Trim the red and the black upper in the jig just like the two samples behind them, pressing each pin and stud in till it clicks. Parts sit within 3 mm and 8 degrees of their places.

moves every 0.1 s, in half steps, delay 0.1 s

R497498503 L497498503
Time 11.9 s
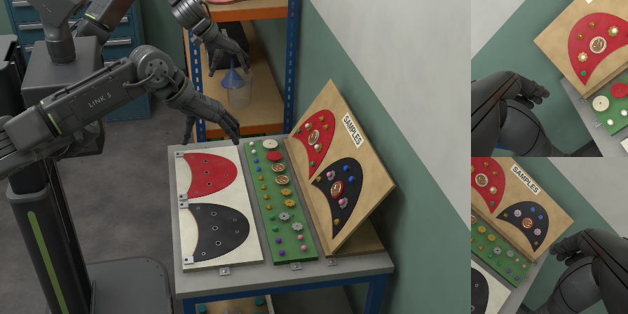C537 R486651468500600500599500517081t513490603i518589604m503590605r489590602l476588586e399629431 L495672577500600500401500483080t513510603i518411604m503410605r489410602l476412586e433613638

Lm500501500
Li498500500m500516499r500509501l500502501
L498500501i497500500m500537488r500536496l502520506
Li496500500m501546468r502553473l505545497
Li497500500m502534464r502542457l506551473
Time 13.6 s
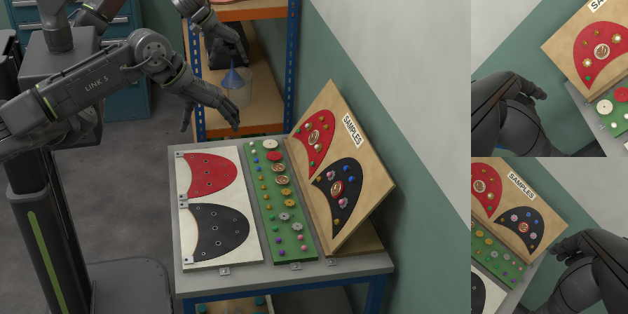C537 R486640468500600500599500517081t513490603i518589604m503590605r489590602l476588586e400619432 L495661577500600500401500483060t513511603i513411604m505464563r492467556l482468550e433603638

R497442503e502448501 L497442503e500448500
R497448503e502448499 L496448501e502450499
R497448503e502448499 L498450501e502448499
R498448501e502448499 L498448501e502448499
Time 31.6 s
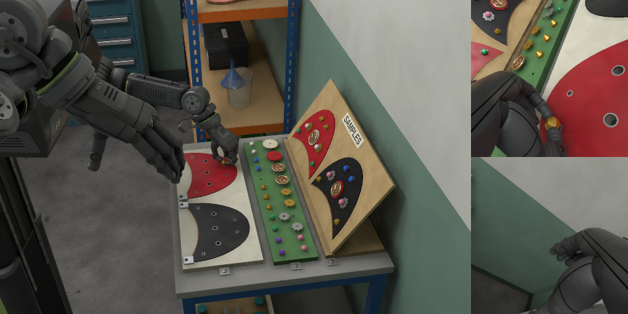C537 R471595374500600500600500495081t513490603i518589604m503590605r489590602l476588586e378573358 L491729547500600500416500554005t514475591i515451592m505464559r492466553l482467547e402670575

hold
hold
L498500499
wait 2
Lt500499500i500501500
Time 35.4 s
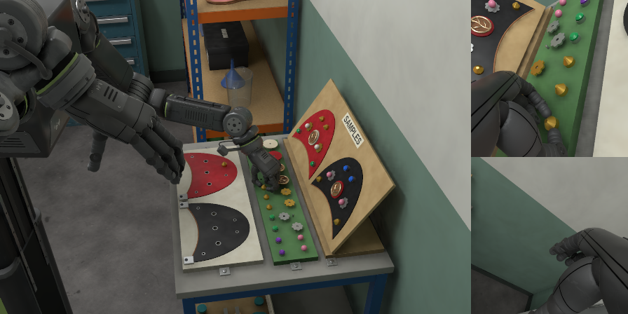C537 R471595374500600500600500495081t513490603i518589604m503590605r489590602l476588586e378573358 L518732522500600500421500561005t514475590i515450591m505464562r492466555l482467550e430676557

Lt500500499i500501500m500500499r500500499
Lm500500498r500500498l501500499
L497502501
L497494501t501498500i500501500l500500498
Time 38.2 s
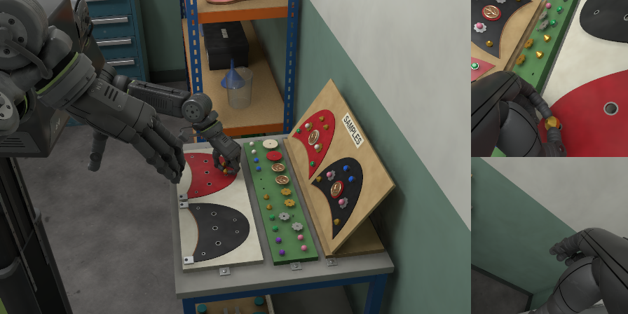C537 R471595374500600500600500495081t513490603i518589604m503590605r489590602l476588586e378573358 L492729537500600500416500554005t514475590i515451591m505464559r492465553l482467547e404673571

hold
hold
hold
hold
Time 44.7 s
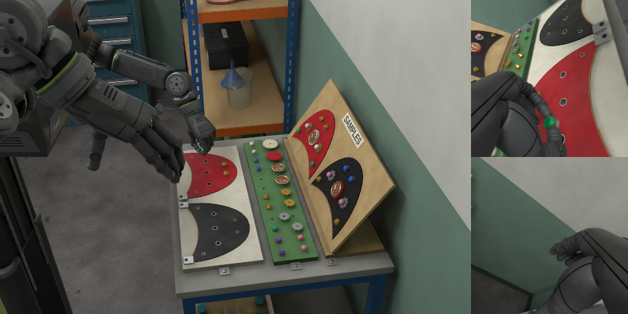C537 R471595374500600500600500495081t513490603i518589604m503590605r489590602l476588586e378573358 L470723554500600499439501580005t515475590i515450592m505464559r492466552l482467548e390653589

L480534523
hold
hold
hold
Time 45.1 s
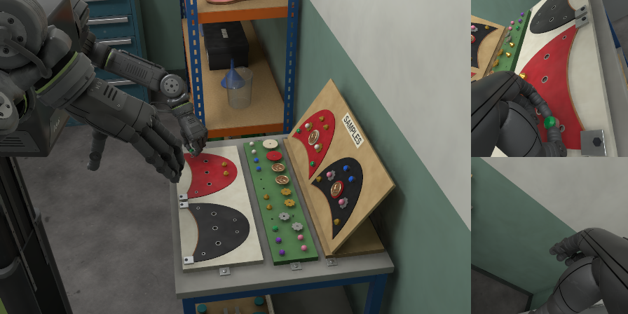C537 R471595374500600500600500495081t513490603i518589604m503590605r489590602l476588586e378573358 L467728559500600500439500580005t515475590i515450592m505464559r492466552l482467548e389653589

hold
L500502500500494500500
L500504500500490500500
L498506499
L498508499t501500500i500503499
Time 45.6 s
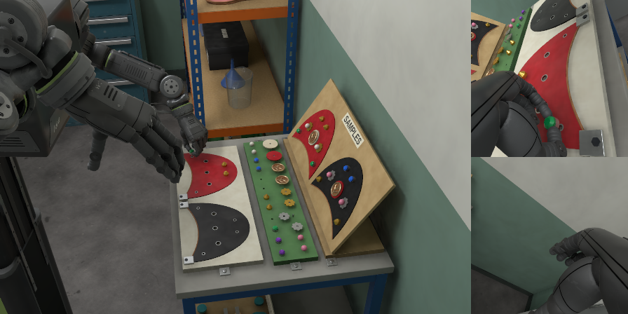C537 R471595374500600500600500495081t513490603i518589604m503590605r489590602l476588586e378573358 L467729559500600500436500577005t515475590i515450592m505464559r492466552l482467548e388654588

L498510499
L500510500
hold
hold
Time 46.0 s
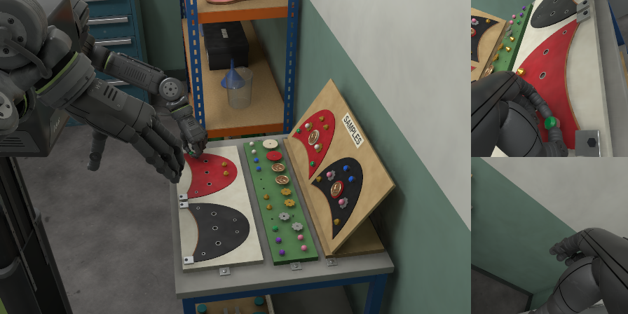C537 R471595374500600500600500495081t513490603i518589604m503590605r489590602l476588586e378573358 L467730558500600500436500577005t515475591i515451591m505464559r492466552l482467548e388655587

hold
Lt499499500i500501500
Lt500499500
L499498502t500501500i500499500
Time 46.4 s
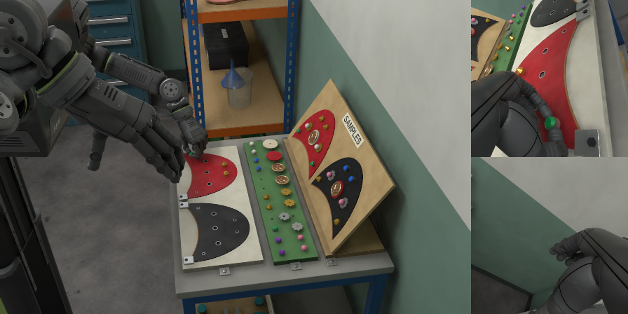C537 R471595374500600500600500495081t513490603i518589604m503590605r489590602l476588586e378573358 L467730558500600500436500577005t515475591i515451592m505464559r492466552l482467548e388655587

Lt500502500
Lt500502500i500498500
L498496499t500503500i500497500
L498488499t500505500i499492500m500500501r500500501
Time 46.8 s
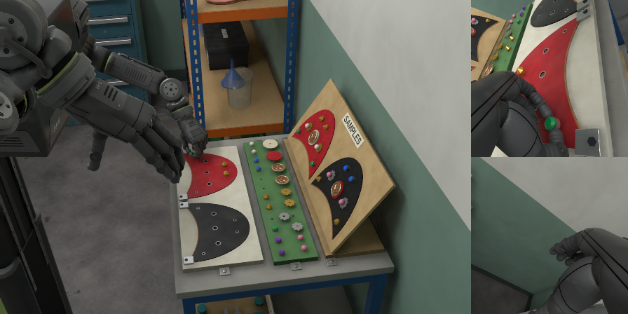C537 R471595374500600500600500495081t513490603i518589604m503590605r489590602l476588586e378573358 L467730559500600500436500577009t515478591i515448592m505464559r492466552l482467548e388655587

L499478497500498500500t499506500i499490500m500500502l500500501
L504464491500496500500t499503500r500500502
L513456482500494500500m500500502l500500501
L533458456500494500500l500500501
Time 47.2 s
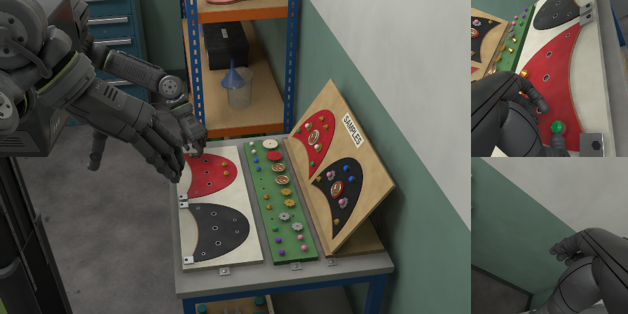C537 R471595374500600500600500495081t513490603i518589604m503590605r489590602l476588586e378573358 L468726558500600500435500576018t514483591i514439592m505464561r492466554l482467549e388653589

L552468430500494500500r500501501
L567480408500494500500e552558466
L575490396500492500500l501500501e561574448
L580496392500492500500e569580436
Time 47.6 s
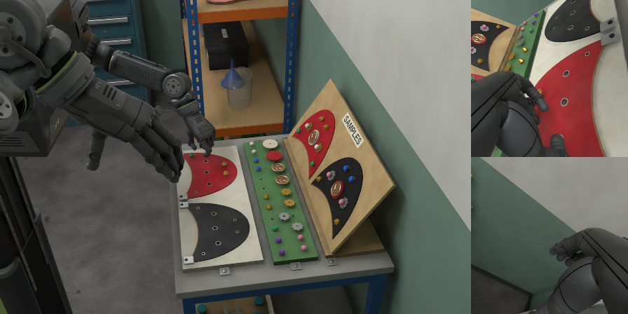C537 R471595374500600500600500495081t513490603i518589604m503590605r489590602l476588586e378573358 L476721546500600500432500573019t514483591i514439592m505464562r492467555l482467550e396660584

L580496390501492498500e574576427
L579496389499494497500
L578496391499494497500
L578498391498492499500
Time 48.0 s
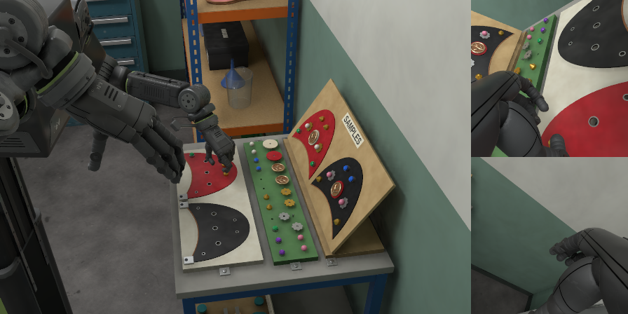C537 R471595374500600500600500494081t513490603i518589604m503590605r489590602l476588586e378573358 L490721527500600500429499570019t514483591i514439592m505464562r492467555l482467550e409673571

L578498391498492499500
L578498391500492500500
L578498391501494498500
L578498391501494498500
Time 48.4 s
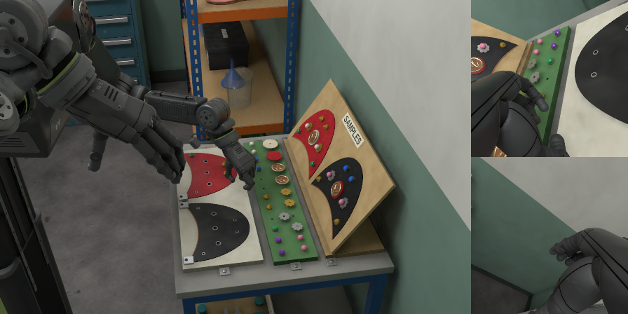C537 R471595374500600500600500494081t513490603i518589604m503590605r489590602l476588586e378573358 L504721508499600500426499567019t514483591i514439592m505464562r492467555l482467550e424679555

L577500393499494497500
L572508397499492497500e575494410
L563520408498492499500e575480432
L546532433498492499500e562478459
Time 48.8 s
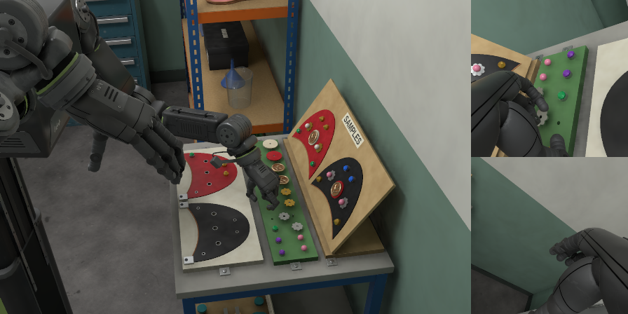C537 R471595374500600500600500494081t513490603i518589604m503590605r489590602l476588586e378573358 L518722490500600500423499564019t514483591i514439592m505464562r492467555l482467550e438678540

L528540460499494497500e545480482
L512532486499496497500e523490494
L503518499
L498506504500498500500
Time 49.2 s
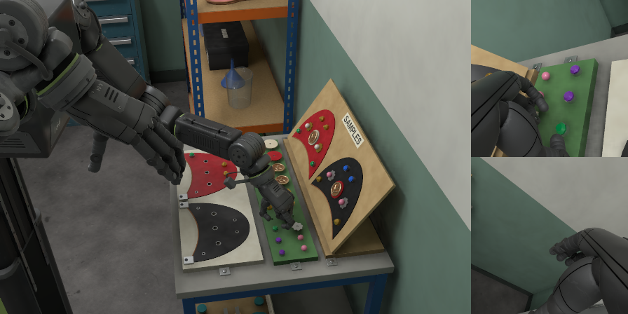C537 R471595374500600500600500495081t513490603i518589604m503590605r489590602l476588586e378573358 L523727482500600500421500561019t514483591i514439592m505464562r492467555l482467550e443676538

hold
hold
hold
hold
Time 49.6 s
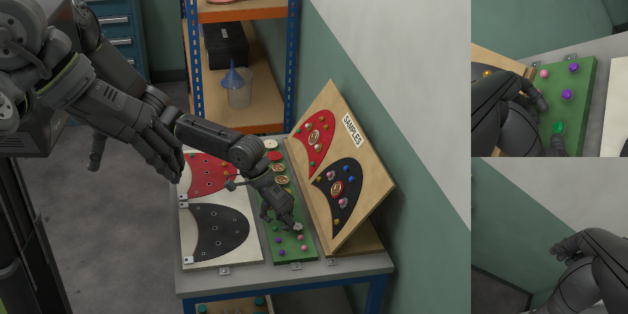C537 R471595374500600500600500495081t513490603i518589604m503590605r489590602l476588586e378573358 L523728482500600501421500561019t514483591i514439592m505464562r492467555l482467550e443675538

hold
L498498504
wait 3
L498510504t500495500i500505500
L498520504
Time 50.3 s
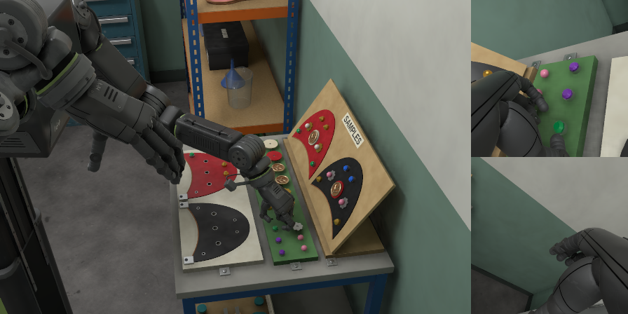C537 R471595374500600500600500495081t513490603i518589604m503590605r489590602l476588586e378573358 L523728482500600501421500561017t514482591i514440592m505464562r492467555l482467550e443675538

L499524502i500505500
L499522502i501505500
Lt500499500i501505500
Lt500498500i501505500
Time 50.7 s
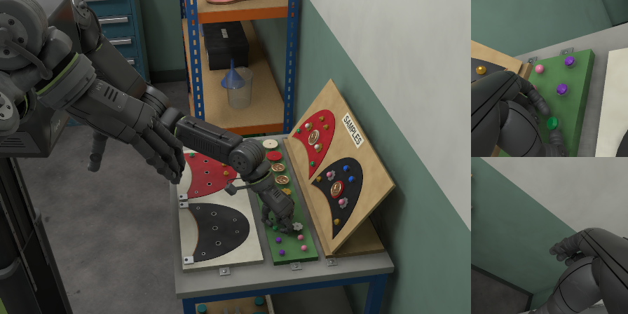C537 R471595374500600500600500495081t513490603i518589604m503590605r489590602l476588586e378573358 L523732483500600501421500561010t514477591i515446592m505464562r492467555l482467550e443676537

Lt500497499i500505500
Lt500496499i500505500
Li500503501
L499502502t500500499i500501499l500500499
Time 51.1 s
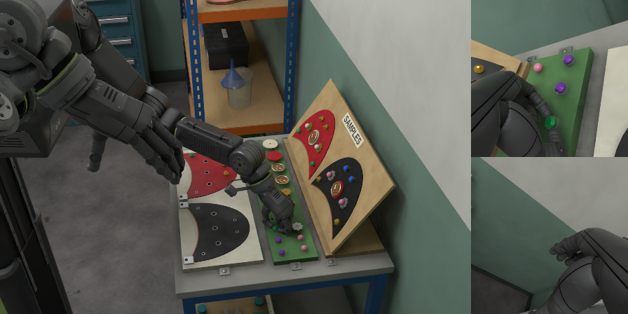C537 R471595374500600500600500495081t513490603i518589604m503590605r489590602l476588586e378573358 L523732482500600500421500561005t514475591i515451592m505464562r492467555l482467550e443676536

Lm500499498r500499498l500500498
Lm500500498
L496494503t500498500i500501500m500500498
L496486503
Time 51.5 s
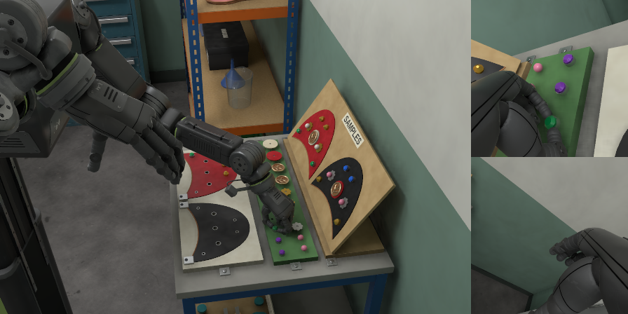C537 R471595374500600500600500495081t513490603i518589604m503590605r489590602l476588586e378573358 L523732483500600500421500561006t514476590i515451591m506464560r492466554l482467549e443676536

L496476503
L496468503
L489458508
L478452518
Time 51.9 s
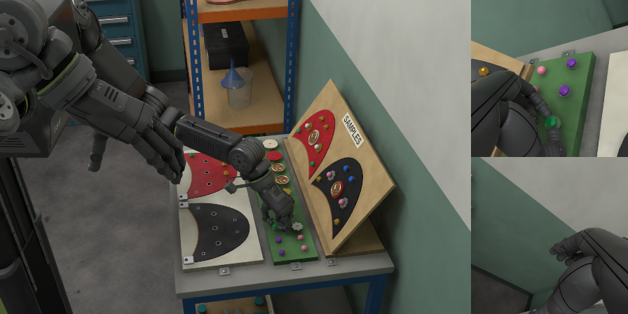C537 R471595374500600500600500495081t513490603i518589604m503590605r489590602l476588586e378573358 L523728483500600500421500561005t514475591i515450591m506464560r492466553l482467548e443676538

L450456538
L424466556
L400480571
L389490581
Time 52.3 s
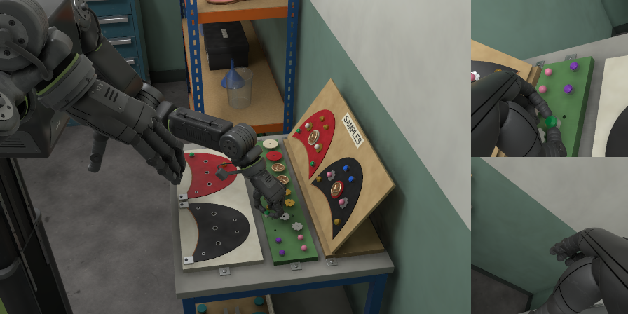C537 R471595374500600500600500495081t513490603i518589604m503590605r489590602l476588586e378573358 L514721489500600501420500561005t514475591i515450591m506464560r492466553l482467548e434678549

L384498583
L383500585
L382500582
L384502583
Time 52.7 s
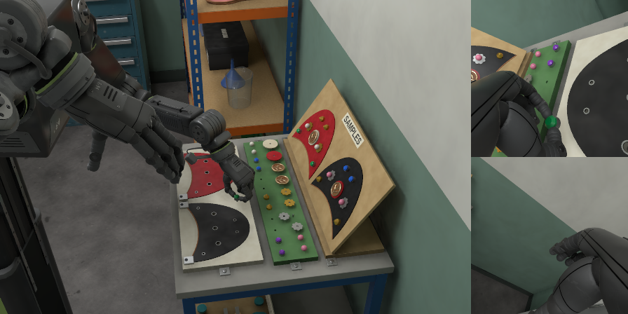C537 R471595374500600500600500495081t513490603i518589604m503590605r489590602l476588586e378573358 L495721503501600500420500561005t514475591i515450591m506464560r492466553l482467548e416676565

L388510579
L398522572
L422536555
L451542536
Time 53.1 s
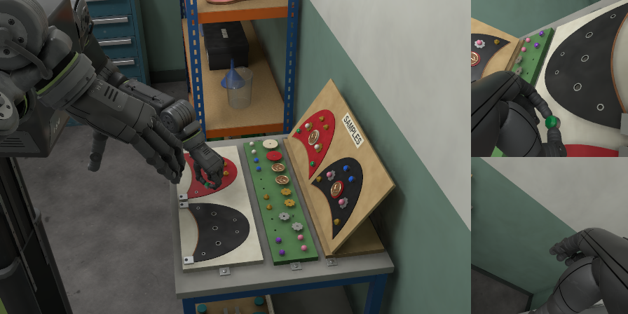C537 R471595374500600500600500495081t513490603i518589604m503590605r489590602l476588586e378573358 L477723516500600500421500561005t514475591i515450591m506464560r492466553l482467548e400667578

L476532517
L490518506
hold
hold
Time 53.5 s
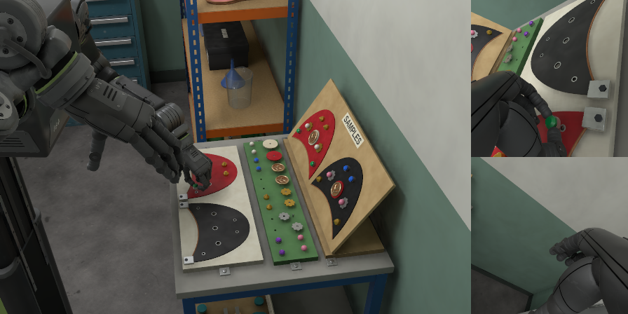C537 R471595374500600500600500495081t513490603i518589604m503590605r489590602l476588586e378573358 L472728519500600500421500561005t514475591i515450591m506464560r492466553l482467548e398666579

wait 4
L500500500
hold
hold
hold
L499502502498498499500
L499504502498496499500
L499506502
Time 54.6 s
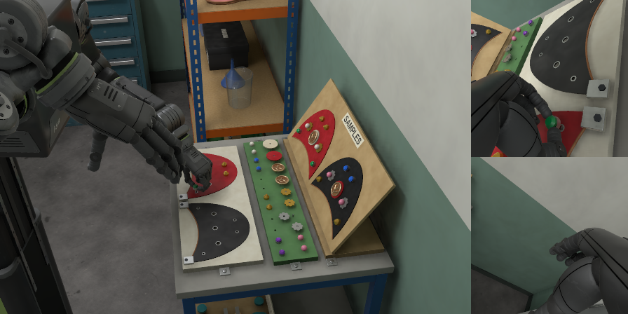C537 R471595374500600500600500495081t513490603i518589604m503590605r489590602l476588586e378573358 L473728519500600500420500560005t514475591i515450591m506464560r492466553l482467548e398667578

L499508502
L499510502
L499510502
hold
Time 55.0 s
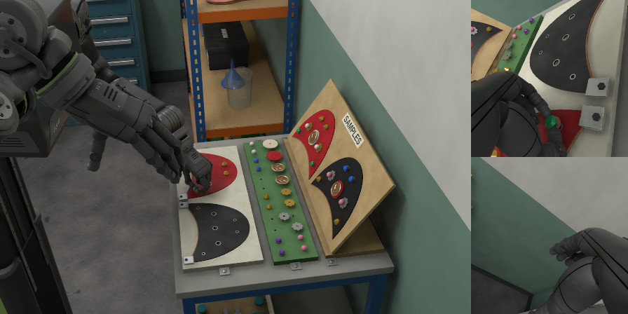C537 R471595374500600500600500495081t513490603i518589604m503590605r489590602l476588586e378573358 L473730519500600500420500559005t514475591i515450591m506464560r492466553l482467548e397667578

hold
hold
Lt500499500r500500499l500500499
Lt500499500i500501500
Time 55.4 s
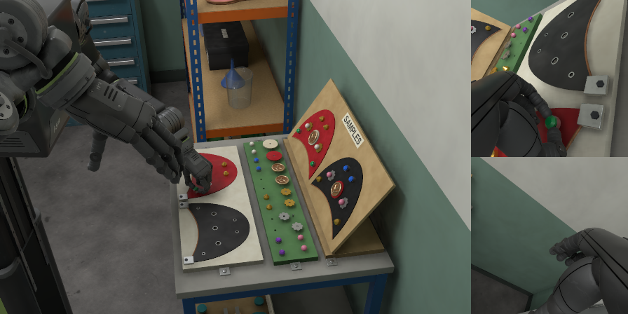C537 R471595374500600500600500495081t513490603i518589604m503590605r489590602l476588586e378573358 L473730519500600500420500559005t514475591i515450591m506464560r492466553l482467548e397667578

Lt500501500i500499500r500500501l500500501
L499498502t500502500i500498500r500500501l500500501
Lt500502500i500498500
L499494502t500503500i500497500
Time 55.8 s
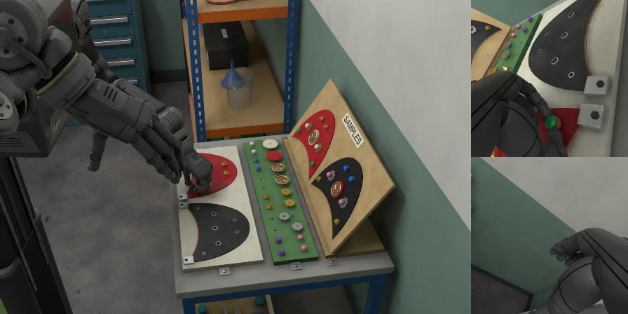C537 R471595374500600500600500495081t513490603i518589604m503590605r489590602l476588586e378573358 L473730519500600500420500559008t514477591i515449591m506464560r492466554l482467549e397667578

L497488501t500507501i499492500m500500501r500500501
L500478500t500506500i499491500m500500502l500500501
L507466499t500503500
L521458497t500500499r500500501
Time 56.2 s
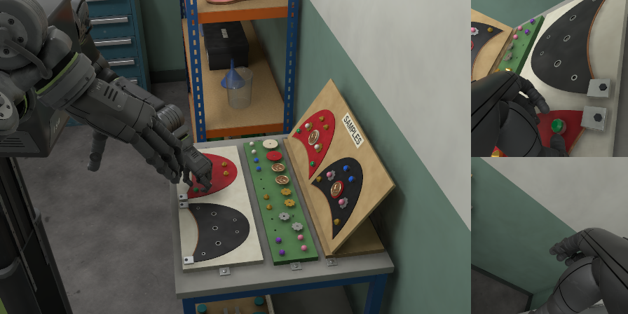C537 R471595374500600500600500495081t513490603i518589604m503590605r489590602l476588586e378573358 L473726519500600500420500559019t514483591i514439592m505464561r492466555l482467549e398666579

L553458492m500500501
L584466488500502500500
L611480483
L625490481
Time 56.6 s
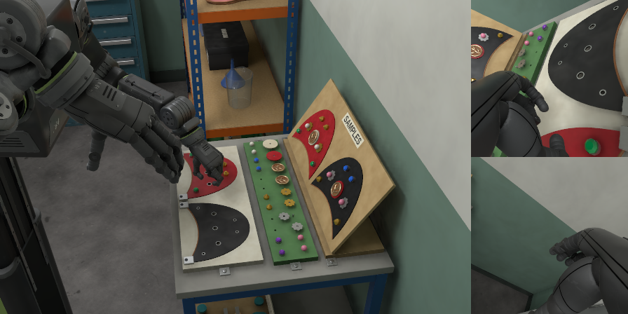C537 R471595374500600500600500495081t513490603i518589604m503590605r489590602l476588586e378573358 L485721517500600500420500560018t514482590i514439592m505464562r492466555l482467550e408669577

L632496480
L630498479
L622508482
L610518485501502498500
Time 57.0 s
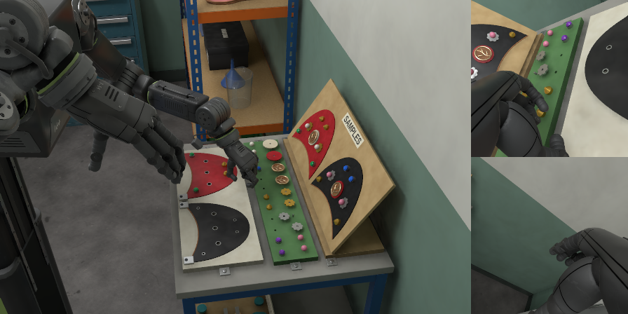C537 R471595374500600500600500495081t513490603i518589604m503590605r489590602l476588586e378573358 L510722513499600500420500560018t514482590i514439592m505464562r492466555l482467550e427672567

L581532489
L550538493
L521532497
hold
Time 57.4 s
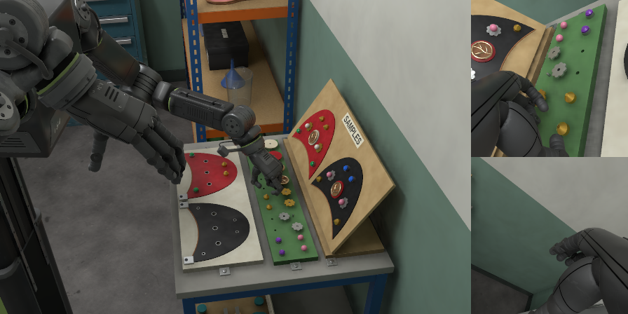C537 R471595374500600500600500495081t513490603i518589604m503590605r489590602l476588586e378573358 L519727512500600500421500561018t514482590i514439592m505464562r492466555l482467550e436672560

hold
hold
hold
hold
L499510502t500495500i500505500
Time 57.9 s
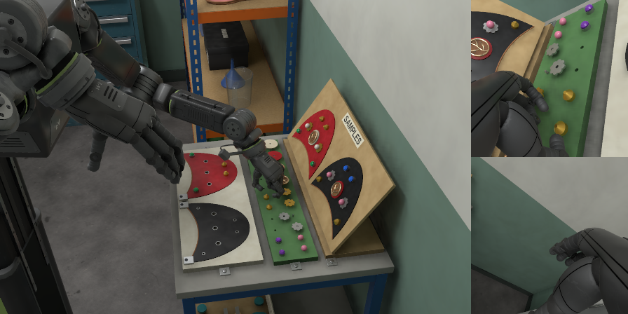C537 R471595374500600500600500495081t513490603i518589604m503590605r489590602l476588586e378573358 L519728512500600500421500561018t514482590i514439592m505464562r492466555l482467550e436672560

L499520502
L497524501i500505500
L497520501i501505500
L496514503t501499500i501505500
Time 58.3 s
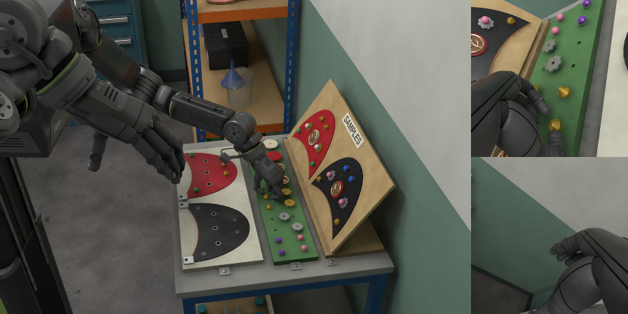C537 R471595374500600500600500495081t513490603i518589604m503590605r489590602l476588586e378573358 L519732512500600500421500561010t514477590i515446592m505464562r492466555l482467550e436673559

Lt501498500i501505500
Lt500497500i500505500
Lt500496500i500504500
Lt500501500i500500501
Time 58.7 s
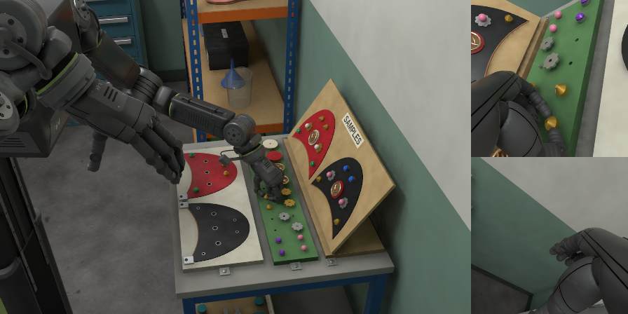C537 R471595374500600500600500495081t513490603i518589604m503590605r489590602l476588586e378573358 L519732512500600500421500561005t515475591i515450591m506464562r492466555l482467550e436673558

L499502502t500500499i500500499m500500499r500500499
Lm500500498r500500498l500500499
Lt500498500i500501500l500500498
L497494501m500500498
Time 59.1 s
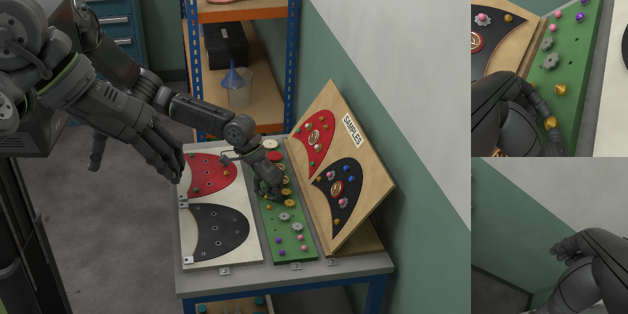C537 R471595374500600500600500495081t513490603i518589604m503590605r489590602l476588586e378573358 L519732512500600500421500561006t515475590i515450591m506464561r492466554l482467549e436673558

L497486501
L499476502
L497468501
L488458501500506500500i500503499r499500499
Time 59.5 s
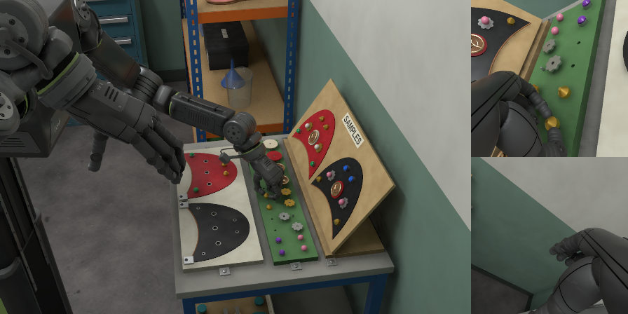C537 R471595374500600500600500495081t513490603i518589604m503590605r489590602l476588586e378573358 L519728512500600500421500561005t514475591i515450592m506464559r492466553l482467548e436672559

L475454497500512500500
L446456492500518500500
L418466485499520502500
L392478480499520502500
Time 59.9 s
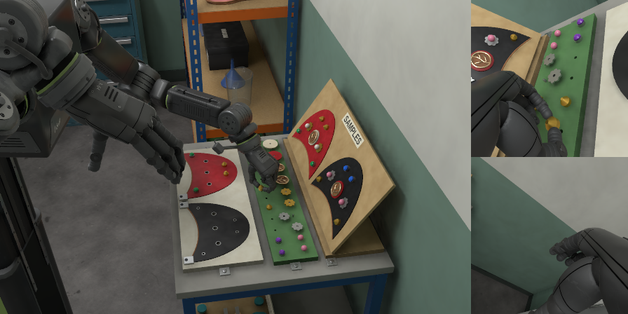C537 R471595374500600500600500495081t513490603i518589604m503590605r489590602l476588586e378573358 L512722511500600501426500567005t515475591i515451591m506464559r491466553l482467548e432671565

L376490475499520502500
L370498474499520502500e422500536
L370502474499520502500
L376512475499520502500
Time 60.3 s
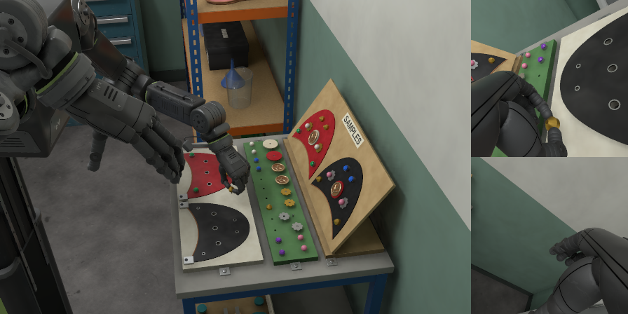C537 R471595374500600500600500495081t513490603i518589604m503590605r489590602l476588586e378573358 L491721506500600501434500576005t515475591i515451591m506464559r491466553l482467548e420671572

L389522477499520502500
L418536485500520500500
L449540491498518499500
L474532498500514500500
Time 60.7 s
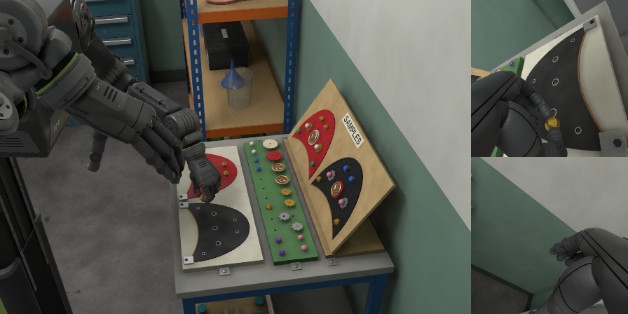C537 R471595374500600500600500495081t513490603i518589604m503590605r489590602l476588586e378573358 L475727503501600500445500583005t515475591i515451591m506464559r491466553l482467548e412670574

hold
L497504501499502502500
hold
hold
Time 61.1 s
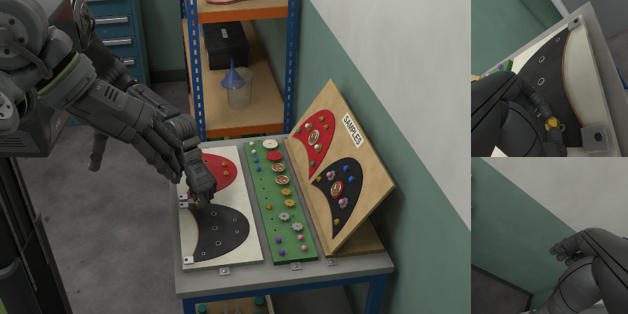C537 R471595374500600500600500495081t513490603i518589604m503590605r489590602l476588586e378573358 L475728503500600500446500584005t515475591i515451591m506464559r491466553l482467548e412670575

L497500501
hold
hold
L497500501
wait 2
L497502501
L496504503
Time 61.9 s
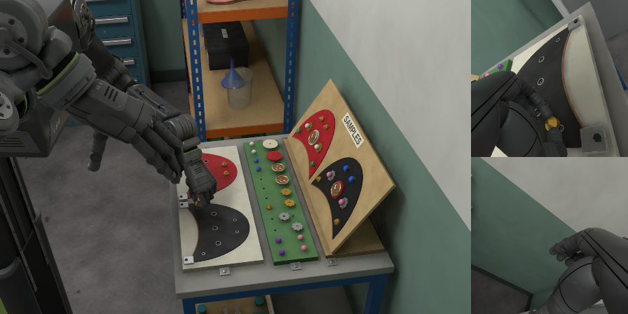C537 R471595374500600500600500495081t513490603i518589604m503590605r489590602l476588586e378573358 L474728503500600500446500584005t515475591i515451591m506464559r491466553l482467548e412670575

L496506503
L497508501
L497508501
L499508502
